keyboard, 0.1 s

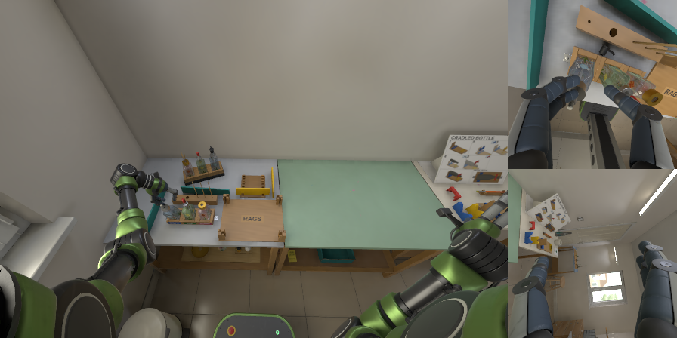R 634 461 262, 81 -4 59, -3 -100 -2, 126, tips 0 -75 146, 12 74 147, -12 74 147. L -411 798 506, 12 99 4, 97 -13 23, 36, tips 0 26 145, 12 -26 146, -12 -28 146. Base. Camera 970, 0 75 66, 100 0 0

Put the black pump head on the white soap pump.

L> r9 z3
